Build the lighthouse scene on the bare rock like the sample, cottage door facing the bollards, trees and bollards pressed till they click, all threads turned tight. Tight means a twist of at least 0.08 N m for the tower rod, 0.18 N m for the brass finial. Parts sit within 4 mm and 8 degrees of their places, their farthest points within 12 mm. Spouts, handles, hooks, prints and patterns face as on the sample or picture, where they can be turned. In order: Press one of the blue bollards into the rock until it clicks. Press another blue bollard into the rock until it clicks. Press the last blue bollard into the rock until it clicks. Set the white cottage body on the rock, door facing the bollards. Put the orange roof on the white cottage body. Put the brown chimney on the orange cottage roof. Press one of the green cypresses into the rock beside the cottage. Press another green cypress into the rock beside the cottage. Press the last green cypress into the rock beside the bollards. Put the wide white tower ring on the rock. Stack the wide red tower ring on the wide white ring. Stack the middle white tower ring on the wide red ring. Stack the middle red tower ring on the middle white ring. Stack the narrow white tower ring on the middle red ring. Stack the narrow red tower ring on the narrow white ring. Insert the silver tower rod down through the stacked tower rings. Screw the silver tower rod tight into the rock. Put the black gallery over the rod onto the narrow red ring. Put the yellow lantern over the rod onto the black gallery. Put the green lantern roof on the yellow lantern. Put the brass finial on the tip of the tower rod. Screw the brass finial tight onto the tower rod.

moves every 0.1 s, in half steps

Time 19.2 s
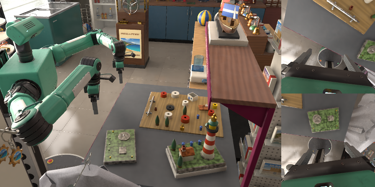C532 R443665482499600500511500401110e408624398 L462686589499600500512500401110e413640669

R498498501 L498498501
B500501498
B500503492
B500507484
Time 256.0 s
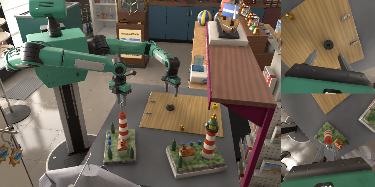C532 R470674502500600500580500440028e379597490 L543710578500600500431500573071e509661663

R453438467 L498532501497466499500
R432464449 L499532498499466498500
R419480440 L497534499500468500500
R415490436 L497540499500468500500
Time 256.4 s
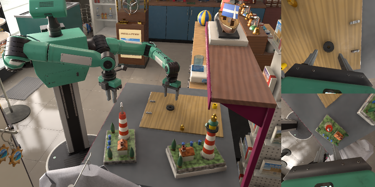C532 R457665492500600500580500440028e366590483 L544717577500600500415500553071e508663663

R416490435 L498548501500470500500e502502496
R416490435 L498546501500480500500e504498495
R416488438 L498538501e502500496
R416488438 L498520501499498498500e501502497
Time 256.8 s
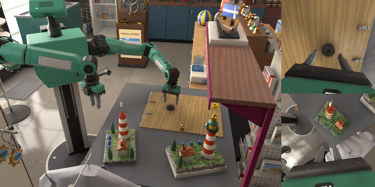C532 R439663478500600500580500440028e348587475 L544727577500600500408500540071e508664663

R415490436 Le502498499
R415492436
R415490436
R415490436
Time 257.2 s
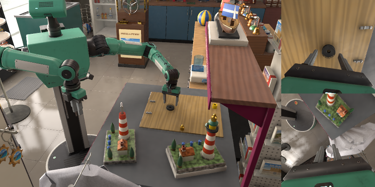C532 R421662464500600500580500440028e330587470 L544728577500600500408500539071e508664663

R415490436
R416488435
R417488437
R417490437e435506499
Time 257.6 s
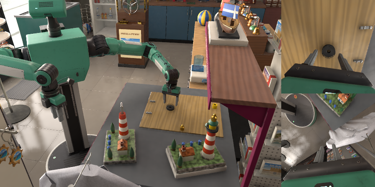C532 R404660450500600500580500440028e313589468 L544728577500600500408500539071e508664663

R418492439e438506501
R427492445e447510500
R439492454e457510502
R453494467e473506502
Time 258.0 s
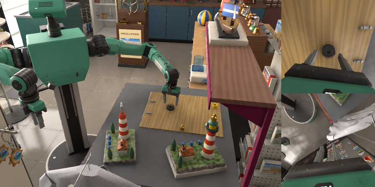C532 R388658438500600501580500440028e301591468 L544728577500600500408500539071e508664663

R468494477
R482496489
R492498498499500498500
hold
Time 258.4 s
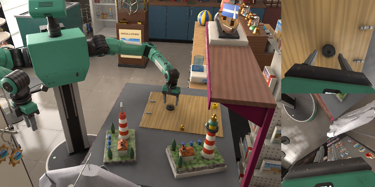C532 R384658435500600500580500440028e298591469 L544728578500600500408500539071e508664663

hold
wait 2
R498500501
R499500503
hold
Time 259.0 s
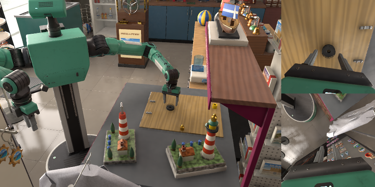C532 R384658435500600500580500440028e298591469 L544728577500600500408500539071e508664663

R498498501
hold
hold
L497516506
L496536509
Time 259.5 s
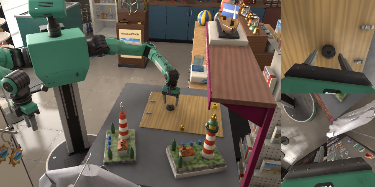C532 R384658435500600500580500440028e298591469 L543731578500600500408500540071e508665663

L496542509
L498538504
L498522501
hold
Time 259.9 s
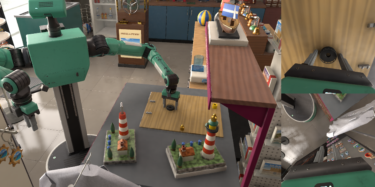C532 R385658435500600500580500440028e298591469 L543738579500600500408500540071e507666663

hold
L497496502500500500477
hold
hold
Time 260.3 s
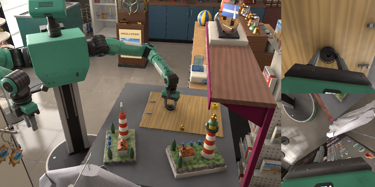C532 R384658435500600500580500440028e298591469 L543738579500600500408500540054e507666663

hold
L498494501
L497474499
L492452498500500500490
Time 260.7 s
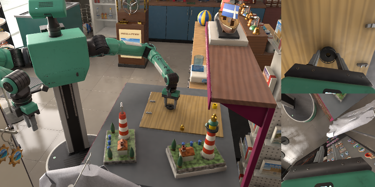C532 R385658435500600500580500440028e298591469 L543734579500600500408500539054e507666663

L476436482
L457428462
L443430445
L434436437e541446463
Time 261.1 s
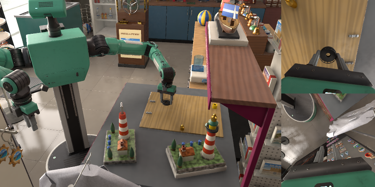C532 R384658435500600500580500440028e298591469 L534720569500600500408500539054e511662660

L430440434e546428452
L433440435e550398443
L438444441
L442448448e539332427
